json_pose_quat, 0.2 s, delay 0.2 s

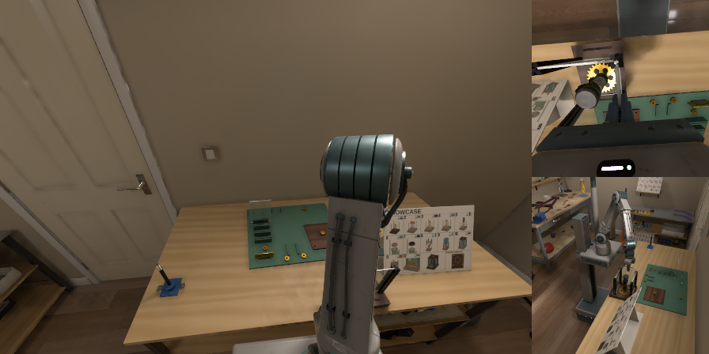R 376 -212 205, 0 0 -100, -2 100 0, 2. Base. Camera 12 142 811, 83 -7 -55, -9 -100 0
{"arm": {"position": [0.376, -0.212, 0.205], "rotation": [0.000, 0.011, -1.000, 0.001], "gripper": 0.002}, "base": [0.000, 0.000, 0.000]}

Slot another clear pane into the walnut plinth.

{"arm": {"position": [0.375, -0.214, 0.170], "rotation": [0.000, 0.011, -1.000, 0.005], "gripper": 0.000}}
